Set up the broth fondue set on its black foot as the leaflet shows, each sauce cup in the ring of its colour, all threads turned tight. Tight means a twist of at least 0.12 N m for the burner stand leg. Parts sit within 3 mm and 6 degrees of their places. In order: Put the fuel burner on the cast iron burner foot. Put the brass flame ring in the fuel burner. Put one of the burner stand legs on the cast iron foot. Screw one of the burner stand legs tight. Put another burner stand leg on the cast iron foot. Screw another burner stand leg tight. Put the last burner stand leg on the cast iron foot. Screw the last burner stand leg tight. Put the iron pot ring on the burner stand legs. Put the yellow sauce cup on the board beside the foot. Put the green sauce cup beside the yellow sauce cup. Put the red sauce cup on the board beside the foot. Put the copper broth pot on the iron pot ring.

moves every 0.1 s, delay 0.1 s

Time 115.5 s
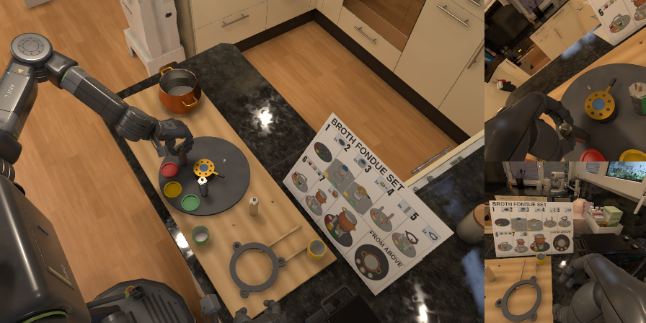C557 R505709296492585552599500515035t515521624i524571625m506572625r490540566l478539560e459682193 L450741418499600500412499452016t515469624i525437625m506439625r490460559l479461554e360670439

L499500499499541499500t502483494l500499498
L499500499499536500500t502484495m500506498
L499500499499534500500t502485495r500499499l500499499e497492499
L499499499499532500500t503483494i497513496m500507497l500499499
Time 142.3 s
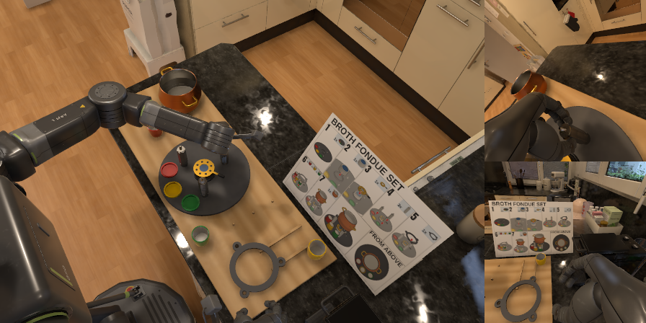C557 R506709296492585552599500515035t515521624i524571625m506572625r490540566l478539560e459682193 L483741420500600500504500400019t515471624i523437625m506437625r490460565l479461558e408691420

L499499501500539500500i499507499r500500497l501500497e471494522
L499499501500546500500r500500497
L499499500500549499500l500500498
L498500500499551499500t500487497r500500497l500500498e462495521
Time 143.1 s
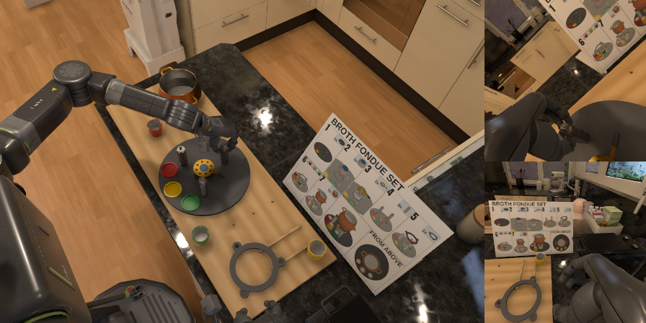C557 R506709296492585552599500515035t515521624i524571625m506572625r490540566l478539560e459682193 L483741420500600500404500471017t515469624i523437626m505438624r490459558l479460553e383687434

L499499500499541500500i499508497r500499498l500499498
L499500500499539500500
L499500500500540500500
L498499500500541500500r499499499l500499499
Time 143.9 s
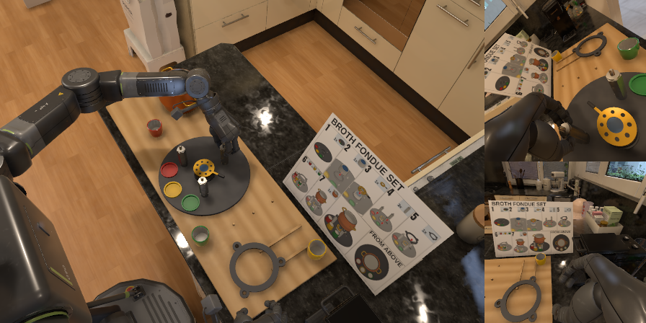C557 R506709296492585552599500515035t515521624i524571625m506572625r490540566l478539560e459682193 L483741420500600499436500577017t514469624i523437625m505438624r490458556l478458551e394691429

L498499500500524500500
L498499500500514500500
hold
hold
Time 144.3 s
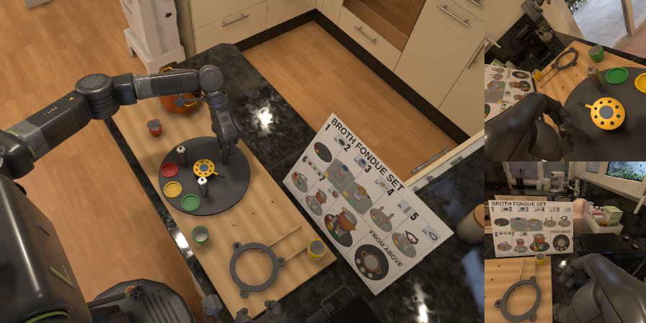C557 R506709296492585552599500515035t515521624i524571625m506572625r490540566l478539560e459682193 L483741420500600499456501590017t514469624i523437625m505438624r490458556l478458551e401691425

hold
L498499500500495500500t501494498i500504499m500503499
L498499500500489500500t500499500i500501500m500501500
L498499500500478500500t500501500i500499500m500499500e477498514
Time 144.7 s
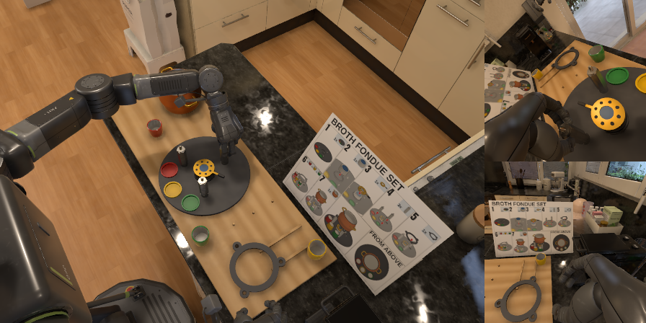C557 R506709296492585552599500515035t515521624i524571625m506572625r490540566l478539560e459682193 L483741420500600499450501586018t513470624i524437625m505437625r490458556l478458551e399691427

L498499501500468500500t501501500i500498500m500498500
L498499501500461500500t501502500i500497500m500497500
L499499500500457500500t501502500i500497500m500497500
L499499500500457499500t501505500i500495500m500495500r500502502l500501501
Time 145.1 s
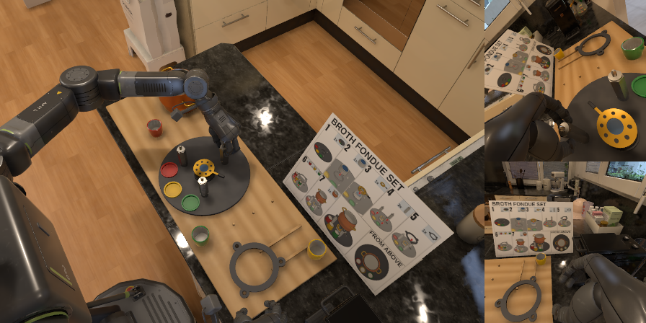C557 R505709296492585552599500515035t515521624i524571625m506572625r490540566l478539560e459682193 L482741420499600500414499551024t513473624i524434625m505434625r490458556l478458551e386689433

L499499500500459499500t501504500r500502506l501502505
L499499499500460500500t501503500i500497500m501497500r500501505l500502504
L500498499499460500500t501501500i500499500l501502504
L500499500499458500500r500500502l501501504
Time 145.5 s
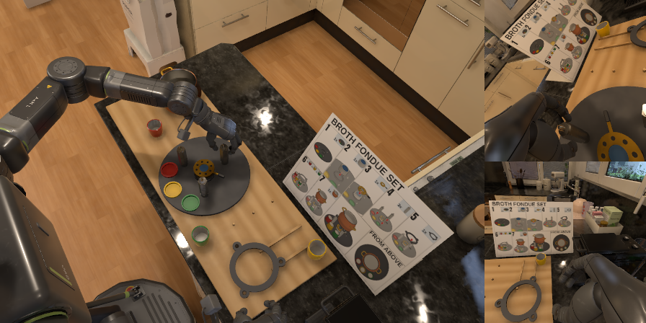C557 R505709296492585552599500515035t515521624i524571625m506572625r490540566l478539560e459682193 L482741419500600500400500497032t514476624i524430625m506430625r490460561l478460555e382685435

L499499501500455500500r500500502l501500504
L500499501500452500500r500500502
L500499501500450500500r500500502l500500502
L500499500500448500500r500500502
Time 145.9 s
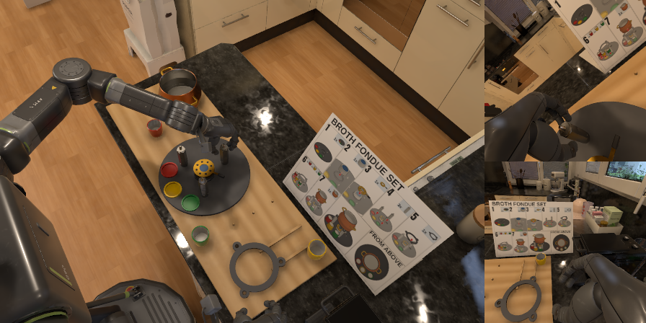C557 R505709296492585552599500515035t515521624i524571625m506572625r490540566l478539560e459682193 L482741420500600499423499436032t515476624i524430625m506430625r490460564l479461559e389686432

L500499500501447501500r500500502e540504479
L499500500500448501500r500500502
L499499501500452501500t500495500i500506500m500504500
L498500500500457501500i500510500e534503475
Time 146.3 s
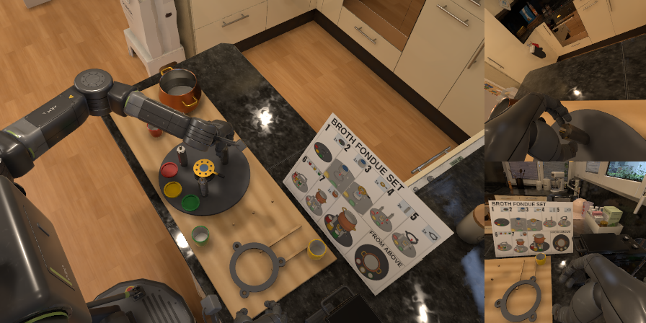C557 R506709295492585552599500515035t515521624i524571625m506572625r490540566l478539560e459682193 L483741420501600499484499401030t515476624i524431625m506431625r490460566l479461560e404688424

L498500500500467501500i500505500m500504500
L498499500500478501500t500496500i500505500m500504500
L498500500500491500500t500501500i500499500m500504500
L498499501500503500500m500504500
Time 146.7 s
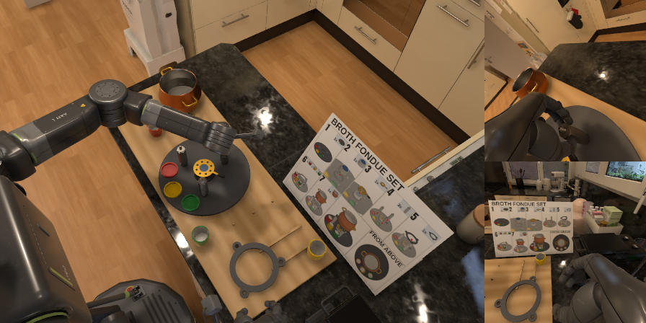C557 R506709295492585552599500515035t515521624i524571625m506572625r490540566l478539560e459682193 L483741420500600500517500402021t515472624i524437626m506436625r490460566l479461560e411689418

L498499501500516500500t501496499i499503499m500501500r500500499
L498499500500528500500t501490498i499506499m500502499r500500497l500500498
L498500500500538500500t501491498i499505499l501500497
L498499501500546500500t499491498i499505499m500503499r500500497e467493524
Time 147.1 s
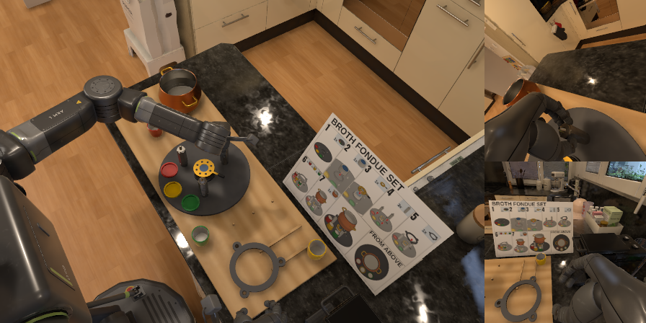C557 R506709295492585552599500515035t515521624i524571625m506572625r490540566l478539560e459682193 L483741420500600500483500402019t516471624i524437626m506437625r490460564l479461558e404688424

L498499501500550500500t499491497i499505498m500503498r500500497l501499497
L498500501499552499500t499489497i499506498m500504498
L498500501499552499500t499488497i499507498r500500497l501500498e464495518
L498499501500552499500m499505498r500499497l500500498
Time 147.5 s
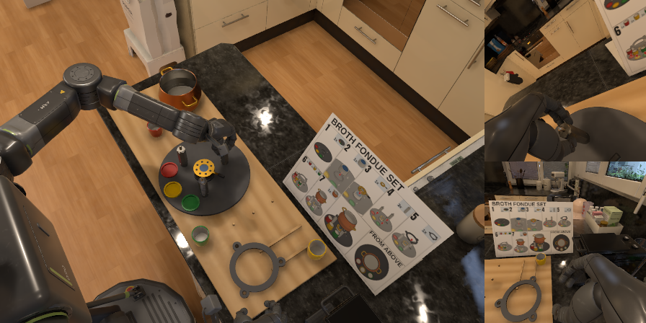C557 R505709296492585552599500515035t515521624i524571625m506572625r490540566l478539560e459682193 L483741420499600499423499437018t516470624i524437625m507437624r490460561l479460555e389686432

L498499501500550499500l500500498
L499499501500545499500r500499497l500500498e485494506
L499499501499541499500l500499498
L499499501499539499500
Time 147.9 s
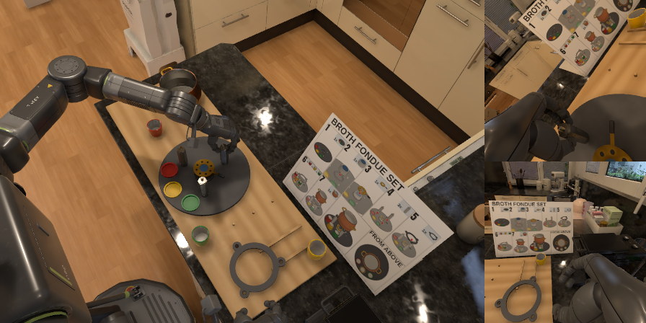C557 R506709296492585552599500515035t515521624i524571625m506572625r490540566l478539560e459682193 L482741419499600500400499496017t515469624i524437625m506437624r490459557l479460552e382684435

L499499501500539499500
L499499501500540499500r500499499l500499499
L499499501500542500500
L499499501500544500500
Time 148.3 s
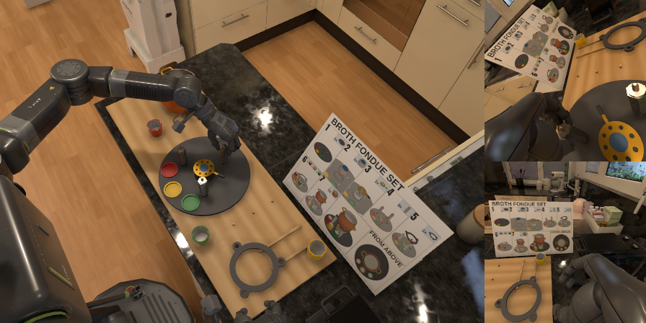C557 R505709296492585552599500515035t515521624i524571625m506572625r490540566l478539560e459682193 L482741420499600500413500550017t515469624i524438625m506437624r490458556l478459551e386688433

L499499501500542499500t499489497r499498499
L499499500500538499500
L499499500500528499500t498494498i499505498m501503499
L499499500500518500500t499493498
